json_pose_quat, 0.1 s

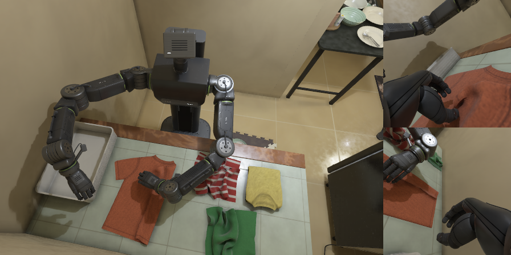R 634 -283 1062, 20 -14 -97, 59 81 0, 20, tips 13 23 105, 18 56 105, 3 55 105, -11 56 102, -23 58 91. L 523 -96 895, -15 -35 -93, 37 85 -38, 32, tips 13 -17 105, 17 -61 105, 4 -62 105, -11 -62 102, -23 -64 92. Base. Camera 752 119 1909, -46 -4 -89, -12 99 2
{"right": {"position": [0.634, -0.283, 1.062], "rotation": [0.117, 0.310, 0.943, -0.038], "gripper": 0.020, "thumb": [0.013, 0.023, 0.105], "index": [0.018, 0.056, 0.105], "middle": [0.003, 0.055, 0.105], "ring": [-0.011, 0.056, 0.102], "little": [-0.023, 0.058, 0.091]}, "left": {"position": [0.523, -0.096, 0.895], "rotation": [0.041, -0.198, -0.961, 0.189], "gripper": 0.032, "thumb": [0.013, -0.017, 0.105], "index": [0.017, -0.061, 0.105], "middle": [0.004, -0.062, 0.105], "ring": [-0.011, -0.062, 0.102], "little": [-0.023, -0.064, 0.092]}, "base": [0.000, 0.000, 0.000]}

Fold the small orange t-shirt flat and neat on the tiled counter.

{"right": {"thumb": [0.012, 0.023, 0.105]}, "left": {"position": [0.522, -0.101, 0.891], "rotation": [0.040, -0.198, -0.961, 0.188]}, "base": [0.000, 0.000, -0.001]}
